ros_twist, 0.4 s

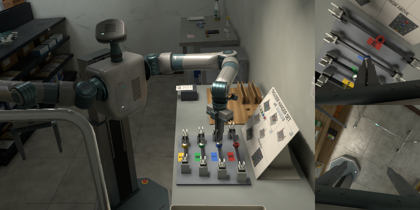R 220 -567 283, 0 0 -100, -54 -84 0, 128. L 599 118 126, 0 0 -100, 98 -20 0, 3. Base. Camera 1255 -946 974, -62 63 -47, 74 67 -8

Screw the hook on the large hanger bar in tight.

right_twist: {linear: {x: 0.000, y: 0.000, z: 0.000}, angular: {x: 0.00, y: 0.00, z: 0.00}}
right_gripper: {position: 0.128}
left_twist: {linear: {x: 0.000, y: 0.001, z: 0.000}, angular: {x: -0.01, y: -0.01, z: -2.05}}
left_gripper: {position: 0.000}
cmd_vel: {linear: {x: 0.000, y: 0.000}, angular: {z: 0.000}}
